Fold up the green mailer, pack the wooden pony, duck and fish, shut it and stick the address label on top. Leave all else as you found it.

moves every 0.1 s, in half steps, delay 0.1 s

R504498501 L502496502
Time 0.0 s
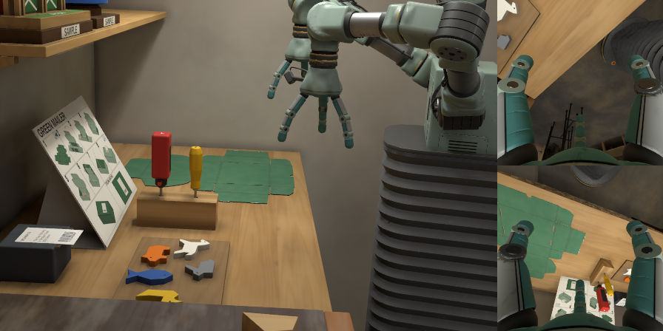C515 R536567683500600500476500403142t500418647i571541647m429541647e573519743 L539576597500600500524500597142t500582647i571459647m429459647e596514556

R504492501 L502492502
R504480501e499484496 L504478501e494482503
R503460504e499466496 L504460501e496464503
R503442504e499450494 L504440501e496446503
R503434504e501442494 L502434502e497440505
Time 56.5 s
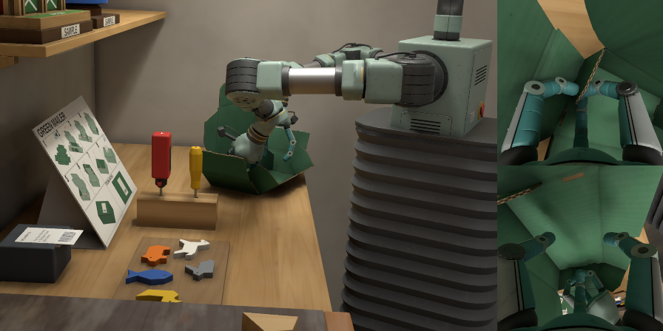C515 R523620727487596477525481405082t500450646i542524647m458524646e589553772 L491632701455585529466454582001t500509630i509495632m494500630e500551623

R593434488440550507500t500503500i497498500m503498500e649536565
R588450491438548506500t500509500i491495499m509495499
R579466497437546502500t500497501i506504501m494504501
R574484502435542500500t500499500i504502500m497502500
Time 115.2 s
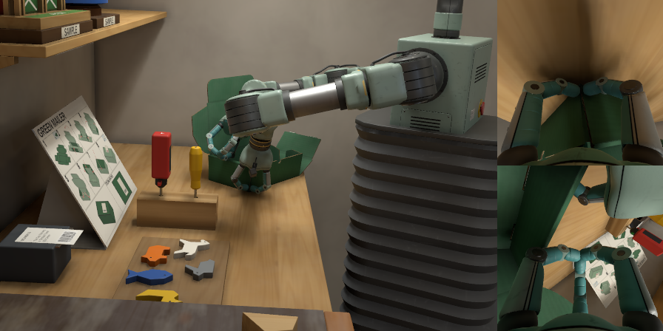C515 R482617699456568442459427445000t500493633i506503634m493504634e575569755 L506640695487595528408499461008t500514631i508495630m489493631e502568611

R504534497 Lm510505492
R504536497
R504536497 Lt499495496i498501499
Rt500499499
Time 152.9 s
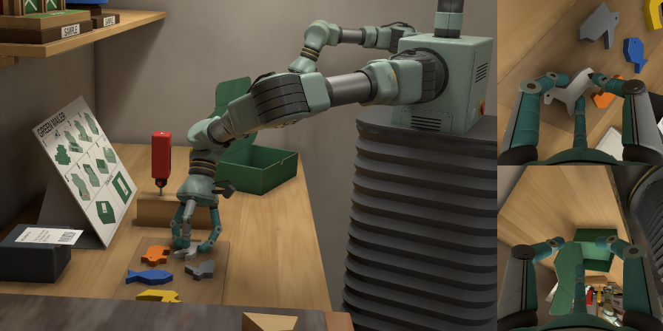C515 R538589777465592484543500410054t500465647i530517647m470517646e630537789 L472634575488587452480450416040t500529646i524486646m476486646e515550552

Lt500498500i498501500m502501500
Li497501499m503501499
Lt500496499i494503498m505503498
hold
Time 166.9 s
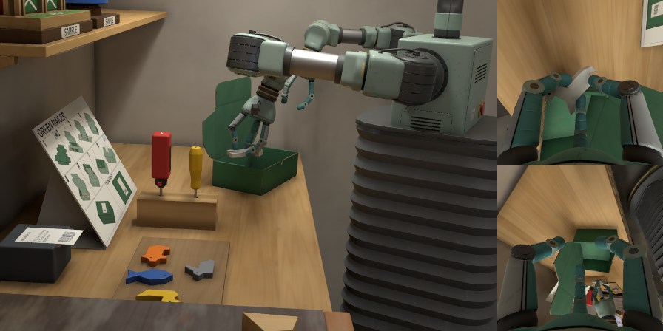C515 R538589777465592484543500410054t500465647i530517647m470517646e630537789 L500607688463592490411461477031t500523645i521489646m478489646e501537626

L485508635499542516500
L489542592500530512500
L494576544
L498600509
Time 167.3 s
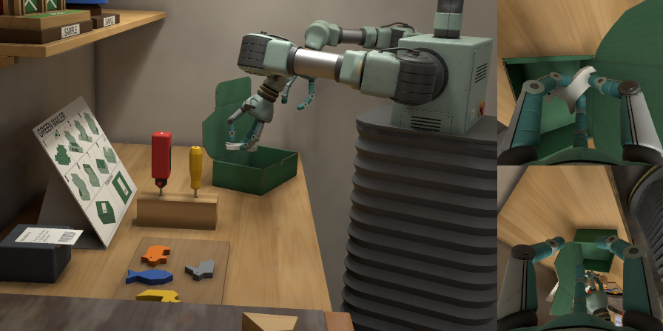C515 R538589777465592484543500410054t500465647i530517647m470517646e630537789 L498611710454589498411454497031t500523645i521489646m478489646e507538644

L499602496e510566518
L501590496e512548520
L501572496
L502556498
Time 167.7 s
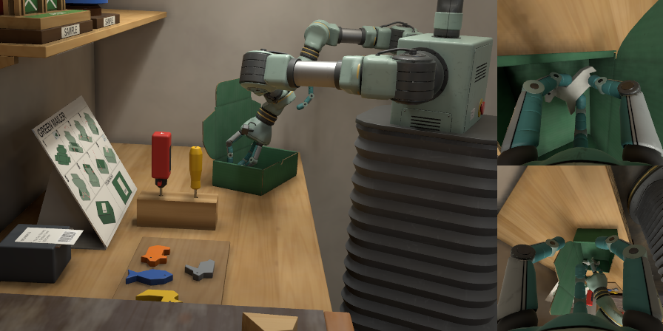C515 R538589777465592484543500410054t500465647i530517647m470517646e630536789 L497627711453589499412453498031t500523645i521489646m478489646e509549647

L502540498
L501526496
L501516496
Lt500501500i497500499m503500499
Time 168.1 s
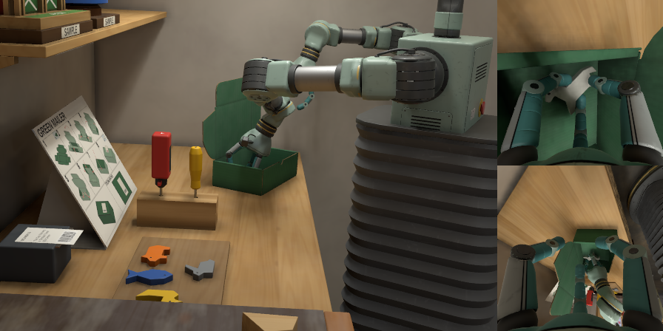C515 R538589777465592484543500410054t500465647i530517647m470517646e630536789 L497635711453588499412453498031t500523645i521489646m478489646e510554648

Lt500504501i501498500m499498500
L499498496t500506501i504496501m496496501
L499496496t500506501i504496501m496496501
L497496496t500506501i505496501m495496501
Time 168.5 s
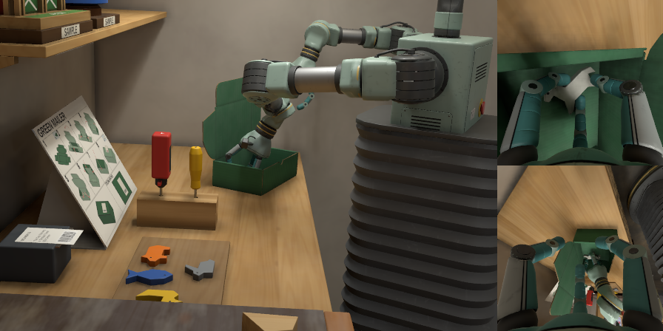C515 R538589777465592484543500410054t500465647i530517647m470517646e630536789 L497636711453589499412453498039t500527646i524487646m476487646e510555648

L497494496t500504500m496498500
hold
hold
hold
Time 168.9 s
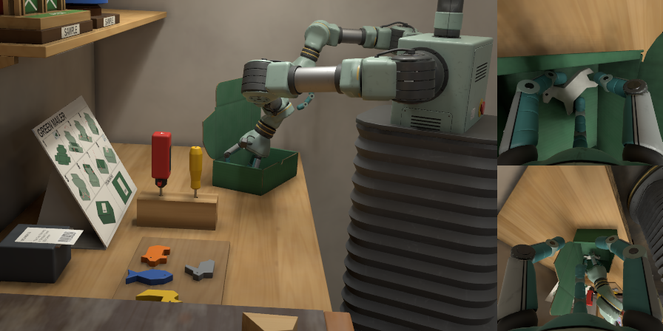C515 R538589777465592484543500410054t500465647i530517647m470517646e630536789 L497635711454589499411454498049t500532646i528484647m472484647e510554648

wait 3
L501498496
hold
hold
L501480496
L501460496
L499430496
L501412496
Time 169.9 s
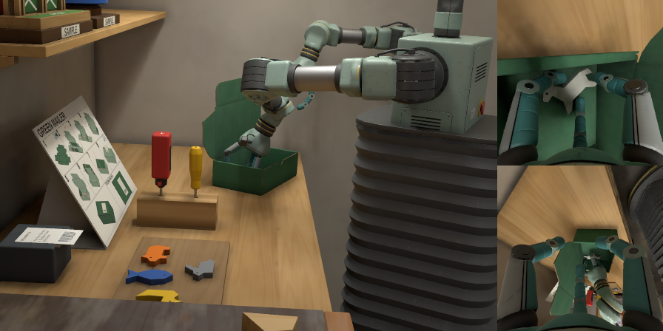C515 R538589777465592484543500410054t500465647i530517647m470517646e630536789 L497633710453589499412453498049t500532646i528484647m472484647e509553647

L502398498
L504398489500498500500t500501500i501500500m500499500
L511420451499482496500
L518448403498466490500t500502500i502499500m499499500
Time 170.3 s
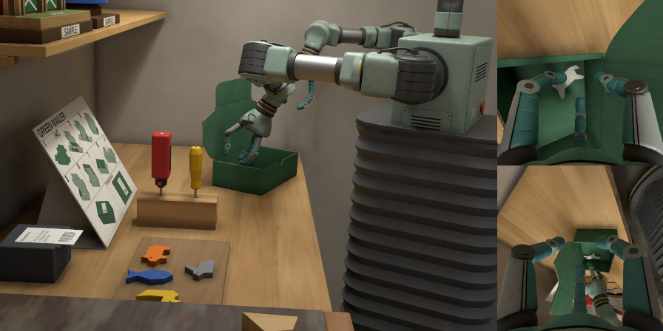C515 R538589777465592484543500410054t500465647i530517647m470517646e630536789 L497618710453588499412453498049t500532646i528484647m472484647e508542646

L518468364497456486500
L514478342498454488500t500502500i502499500m498499500
L508482333498458490500m498499500
L506486332497462493500t500503500i502498500m497499500
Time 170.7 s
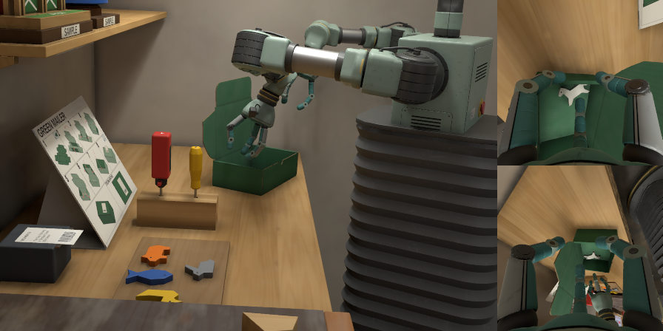C515 R538589777465592484543500410054t500465647i530517647m470517646e630536789 L499610691460591489411459479053t500535646i530483647m471483647e503535633

L502488333497466494500t500502500m498499500
L498490333497470494500t500503500i503498500m497499500
L492490332497472496500m498499500
L488492331495474497500t500503500i503499500m497498500
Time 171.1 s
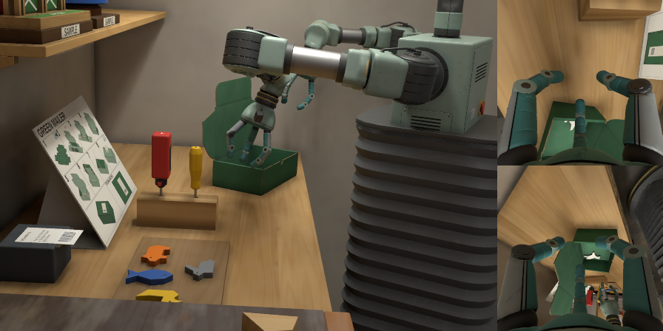C515 R538589777465592484543500410054t500465647i530517647m470517646e630537789 L500609663466592481416461462058t500537646i532481647m468482647e499534610

L484494332495474497500
L480494333496476499500t500503500i503499500m497498500
L476494336498476498500
L472496336496478501500t500503500i503498500m497498500
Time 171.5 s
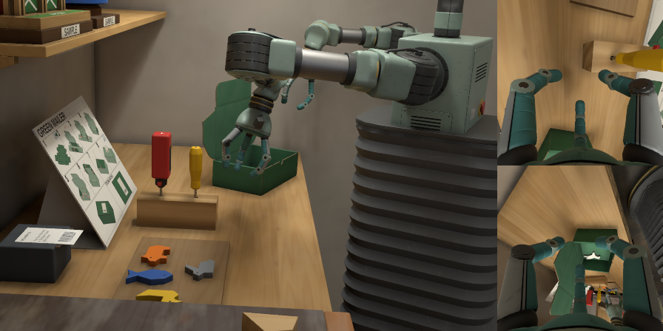C515 R538589777465592484543500410054t500465647i530517647m470517646e630537789 L497608634471592474422462450065t500540646i535480647m465480647e501533583

L468496337496478501500m498499500
L463496338496478501500t500503500i503498500m497498500
L459498339496476501500
L455498342496476503500t500504500i503498500m497498500
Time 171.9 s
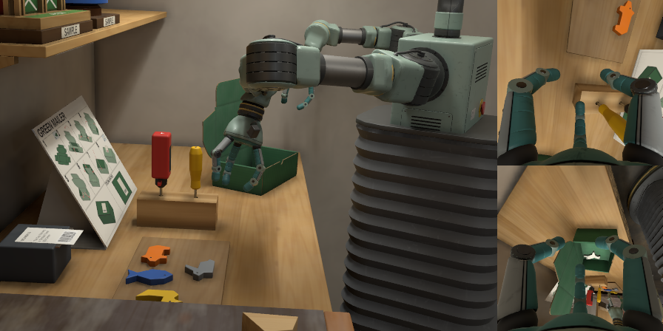C515 R538589777465592484543500410054t500465647i530517647m470517646e630537789 L491607606475592469429461441071t500543646i538478647m462478647e512534557

L453498342496476503500t500503500
L449498343497476505500t500504500i503498500m497498500
L445498344495474505500
L444498346495472505500t500503500i503498500m497498500
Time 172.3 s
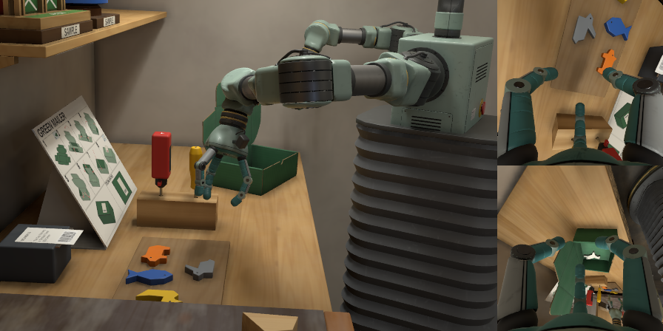C515 R538589777465592484543500410054t500465647i530517647m470517646e630537789 L483607579479591465439460432078t500547646i540477647m460476647e526539538

L442496346495470507500
L444498346496468509500t500503500i504498500m496498500
L446496346494464511500t500503500
L449496351492460512500t500503500i503498500
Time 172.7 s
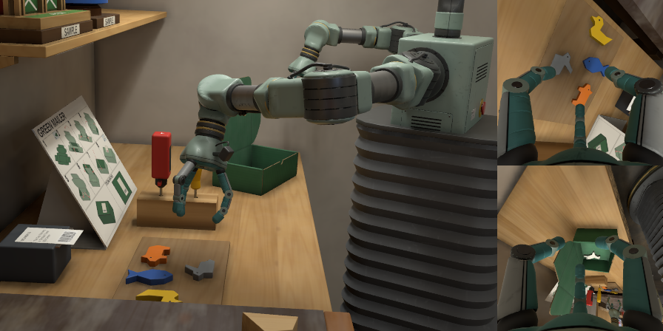C515 R538589777465592484543500410054t500465647i530517647m470517646e630537789 L472607553483590460453457423085t500550646i544475647m456475647e535543530

L456494370492460512500m498499500
L467498394494464511500
L479522435496476509500
L492546469
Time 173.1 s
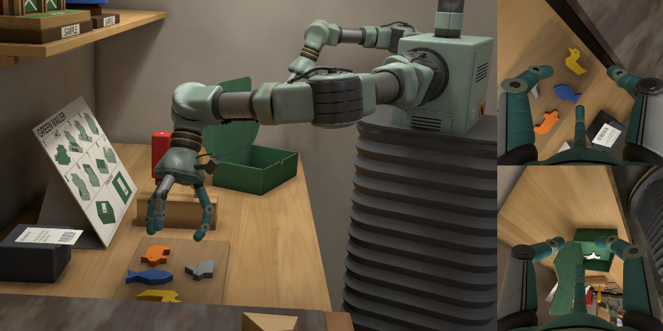C515 R538589777465592484543500410054t500465647i530517647m470517646e629537789 L465607529488588453474452416091t500553646i546473647m454473647e536544530

L498544492
hold
hold
hold
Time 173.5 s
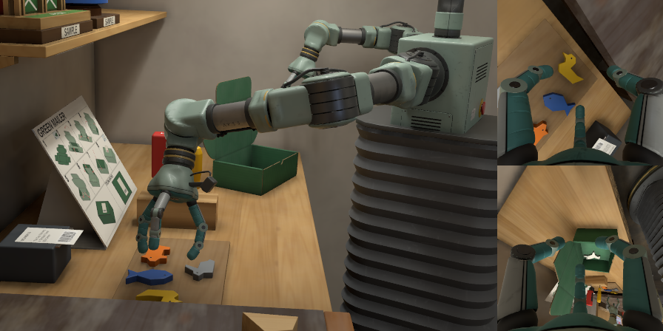C515 R538589777465592484543500410054t500465647i530517647m470517646e629537789 L463614525488587452479450416091t500553646i546473647m454473647e535545531

hold
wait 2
L505496503
L505496505
hold
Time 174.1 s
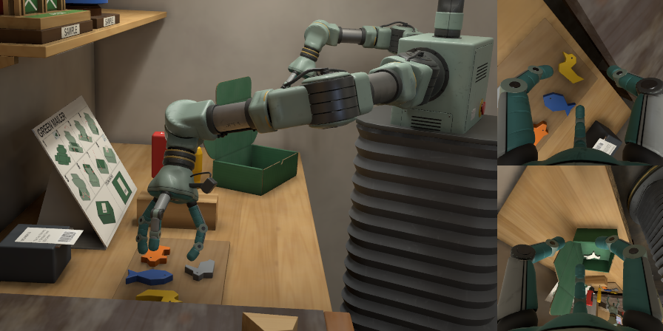C515 R538589777465592484543500410054t500465647i530517647m470517646e630537789 L463614525488587452479450416091t500553646i546473647m454473647e535545531

hold
hold
L499510484
L496526468
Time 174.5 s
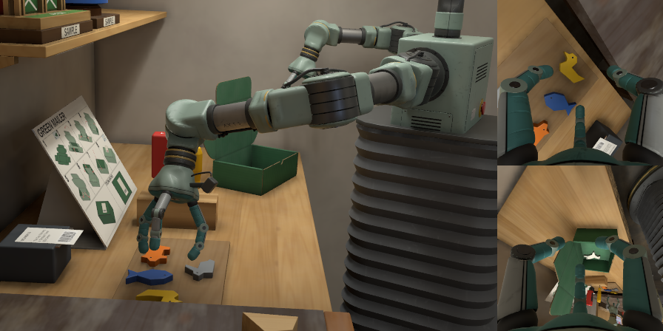C515 R538589777465592484543500410054t500465647i530517647m470517646e630537789 L463614526488587452479450416091t500553646i546473647m454473647e535545531

L496540456
L495544454
L498550468
L501552484
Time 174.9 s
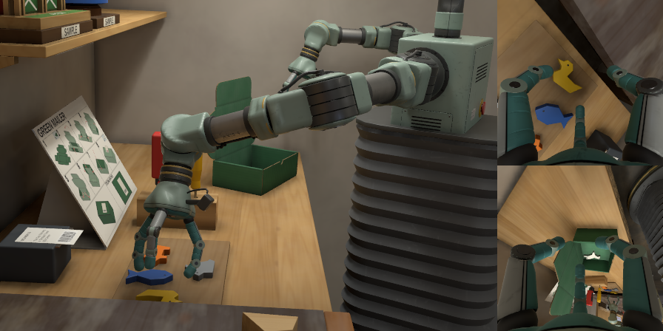C515 R538589777465592484543500410054t500465647i530517647m470517646e630537789 L462621519488587452479450416091t500553646i546473647m454473647e534545532

L503548495
L502538500t500499500m501500500
L502526502t500495500i495503500m506503500
L502516502t500497500i498501500m503502500
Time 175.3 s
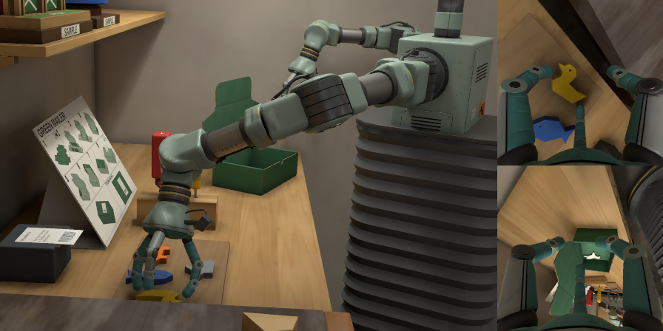C515 R538589777465592484543500410054t500465647i530517647m470517646e630537789 L462630517488587452479450416090t500553646i546473647m454473647e531547534

L505508503t500497500i497502500m503502500
L505502503t500495500i495503499m505503499
L505500503t500499500i499501500m501501500
L503498504t500495500i494503500m506503500
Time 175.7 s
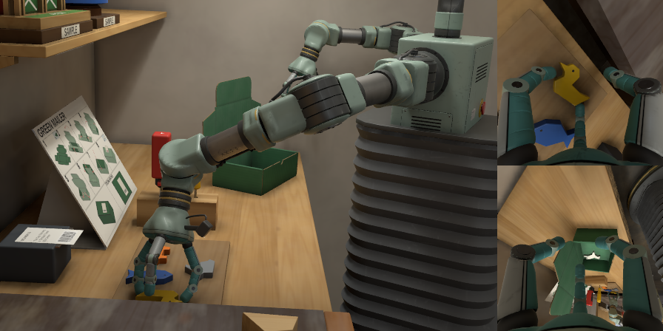C515 R538589777465592484543500410054t500465647i530517647m470517646e630537789 L462632518488587452479450416079t500547646i541476647m459476646e531547534

L503498506t500495500i494503500m506504500
hold
Lt500495499i494503499m506503499
Lt500495499i493503499m507503499
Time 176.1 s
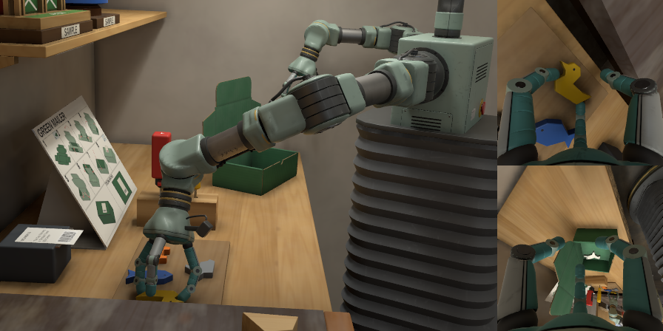C515 R538589777465592484543500410054t500465647i530517647m470517646e630537789 L462632518488587452479450416070t500542646i538479647m463480647e530547535

hold
Lt500498500
Li494502499
hold
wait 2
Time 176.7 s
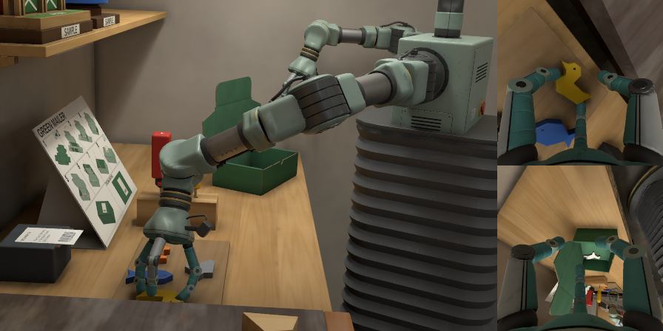C515 R538589777465592484543500410054t500465647i530517647m470517646e630537789 L462632518488587452479450416065t500538646i537480646m463481646e530547535

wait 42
L502490502
L502482502
L502468502
L504458501
L504450499
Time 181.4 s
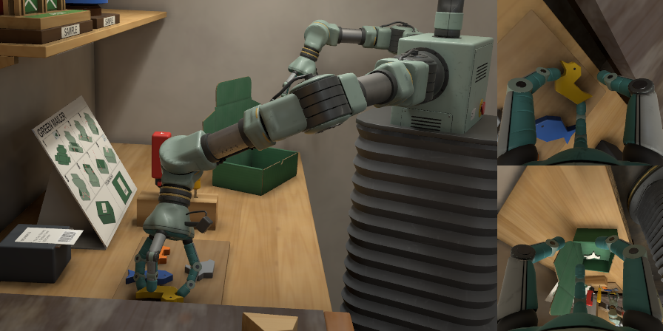C515 R538589777465592484543500410054t500465647i530517647m470517646e630537789 L462630518488587452479450416065t500538646i537480646m463481646e531547534

L504450499
L502464502
hold
hold
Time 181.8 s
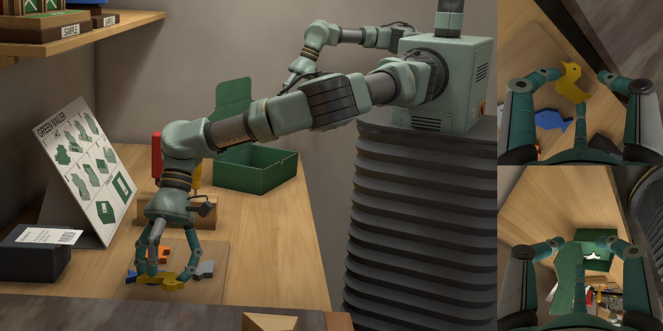C515 R538589777465592484543500410054t500465647i530517647m470517646e630537789 L462623518488587452479450416065t500538646i537480646m463481646e534546532

hold
hold
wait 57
L516490530502502498500
L531486563505504495500
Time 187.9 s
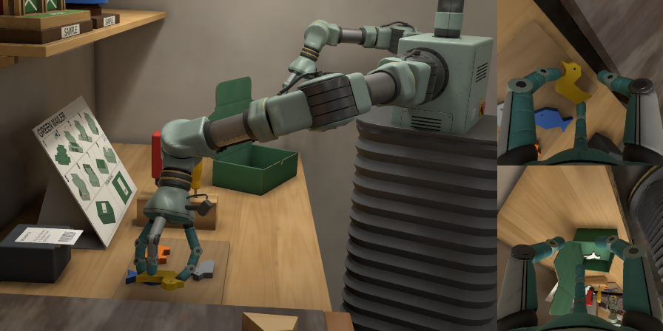C515 R538589777465592484543500410054t500465647i530517647m470517646e630537789 L462623518488587452479450416065t500538646i537480646m463481646e534546532

L545482603507508493500
L553480626509510492500
L558478642511510492500
L559480645511510492500
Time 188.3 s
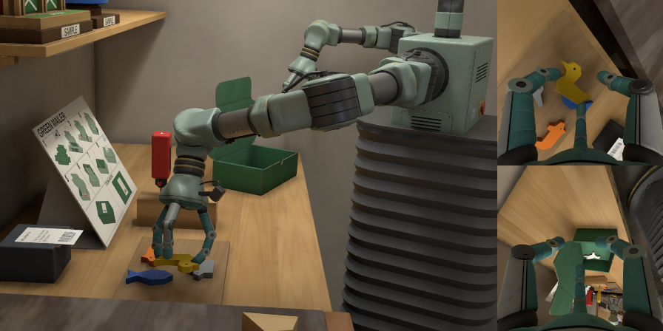C515 R538589777465592484543500410054t500465647i530517647m470517646e630537789 L469620536489589456473455415065t500538646i537480646m463481646e535546531

L557480648509510492500
Re495500497 L557484648509510492500e458484535
L556484650509508494500
L555482648509508494500
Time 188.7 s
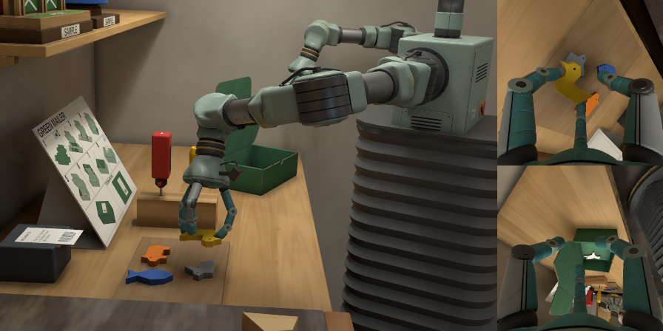C515 R538589777465592484543500410054t500465647i530517647m470517646e629537789 L479618561491592461466460415065t500538646i537480646m463481646e532545533

L555482648507508495500
L553484649507510495500
L551486649507510497500
L549486649507510497500
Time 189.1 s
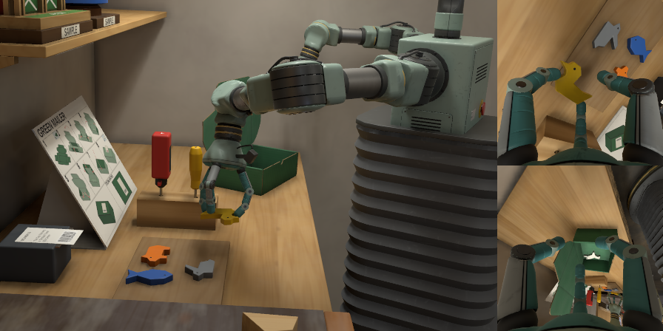C515 R538589777465592484543500410054t500465647i530517647m470517646e629536789 L487615586491593465461465415065t500538646i537480646m463481646e522542543

L547484650507510497500e427490608
L548484652507510497500e429490618
L546484652507510497500
L544484652506510497500
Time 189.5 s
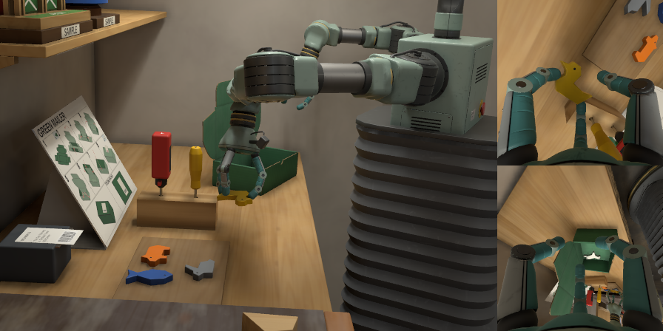C515 R538589777465592484543500410054t500465647i530517647m470517646e630536789 L495613612490595469456468416065t500538646i537480646m463481646e510540560

L541486651506510497500
L540486651506510497500
L538486652506512499500
L536486652506512499500
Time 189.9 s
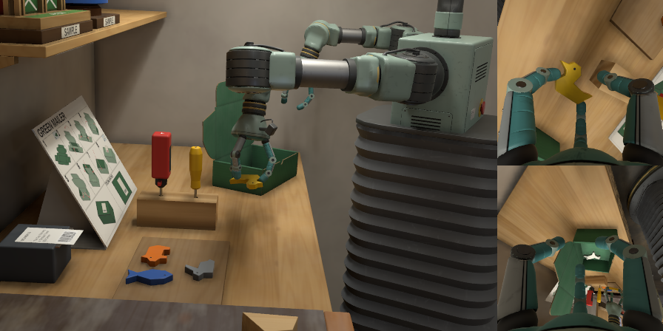C515 R538589777465592484543500410054t500465647i530517647m470517646e630536789 L502611638490596472450471418065t500538646i537480646m463481646e501540583

L534486652506512499500
L532486653506510499500
L528486654506510501500
L526488654506512501500
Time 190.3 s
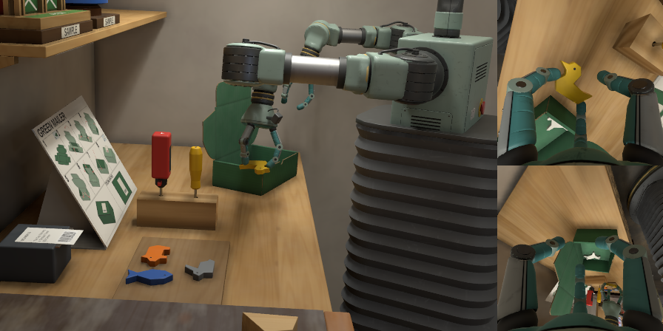C515 R538589777465592484543500410054t500465647i530517647m470517646e630536789 L507609665489596476445474421065t500538646i537480646m463481646e498540608

L526488654504512501500
L524490654504512501500
L521492653504510501500
L520494653505512503500
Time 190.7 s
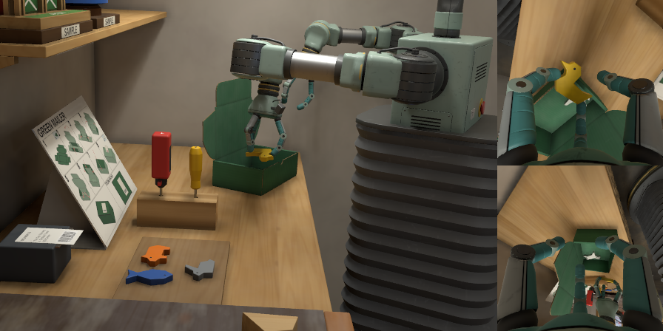C515 R538589777465592484543500410054t500465647i530517647m470517646e630536789 L512608695487597478439475425065t500538646i537480646m463481646e505540640

L520498653503512504500
L519500651503512504500
L515502640503510504500
L513504628503508504500
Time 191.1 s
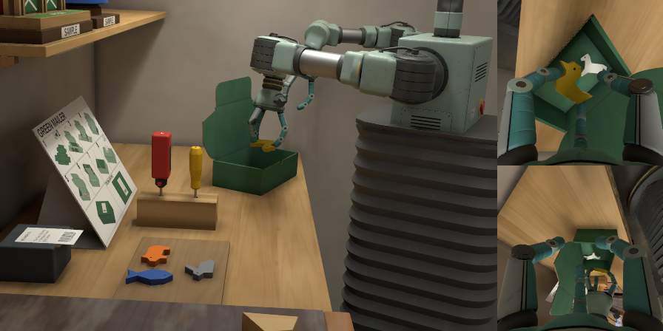C515 R538589777465592484543500410054t500465647i530517647m470517646e630536789 L515608719485597480435475428065t500538646i537480646m463481646e515540658

L508526592501506504500
L506562550
L501592514
L500602498
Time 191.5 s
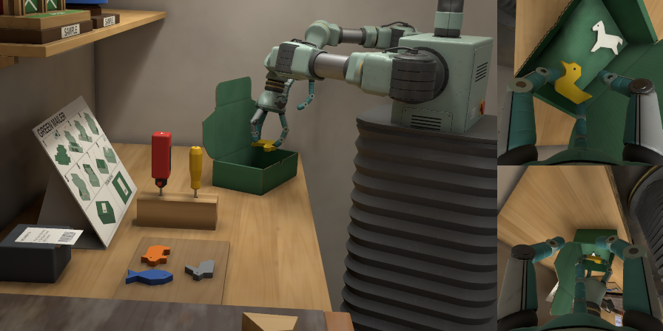C515 R539589777465592484543500410054t500465647i530517647m470517646e630536789 L516614734483597480433474430065t500538646i537480646m463481646e532545675

L499594494
L501580494
L501562496
L503546495
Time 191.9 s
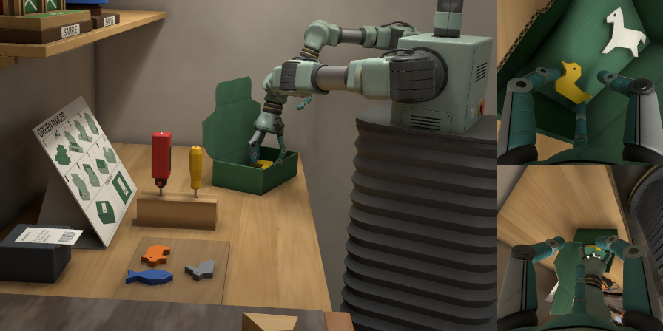C515 R538589777465592484543500410054t500465647i530517647m470517646e630536789 L516630734483597480433474430065t500538646i537480646m463481646e535556677

L503530495
L503518493
L501510494t500501500i495501499m505501499
Lt500504501i498499500m502499500
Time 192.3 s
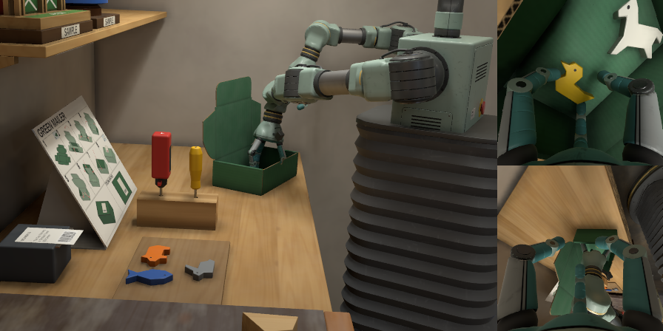C515 R538589777465592484543500410054t500465647i530517647m470517646e630536789 L516636735483597481433474430065t500538646i537480646m464482646e538561678

Lt500506501i501497500m498496500
Lt500506501m497495501
Li502496501m497495501
L503502493m497495501
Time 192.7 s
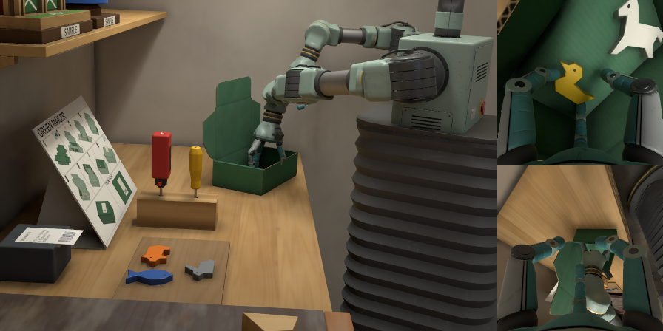C515 R538589777465592484543500410054t500465647i530517647m470517646e630536789 L516636735483597481433474430070t500544647i538480646m463481646e538561678

Li502496501m496494501
hold
Lt500503500i505495501m493492501
L500502492t500500499i504496501m495493501
Lt500505500i510493501m489490501
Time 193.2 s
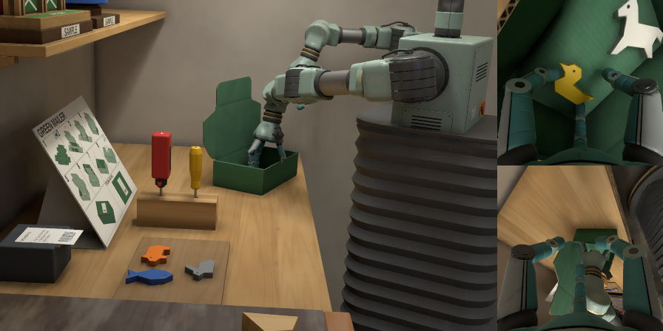C515 R538589777465592484543500410054t500465647i530517647m470517646e629536789 L515636734483597481433474430073t500546647i538478646m462478646e538561678

L500502490i510493501m488491501
Li511493500m488491500
Li509494500m489492500
Lm490494500
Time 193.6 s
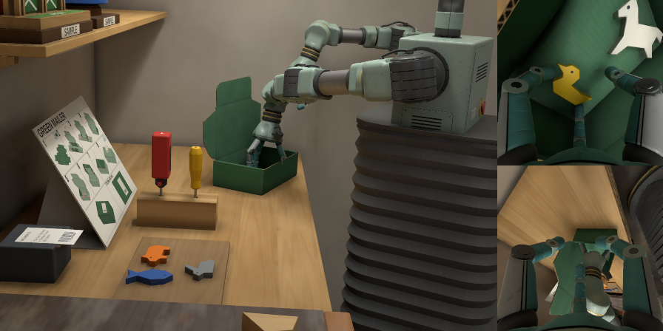C515 R538589777465592484543500410054t500465647i530517647m470517646e629536789 L515636734483597481433475430086t500550647i544474647m457473646e537561677

hold
Li505497500
Li504498500m494497501
Li503499500
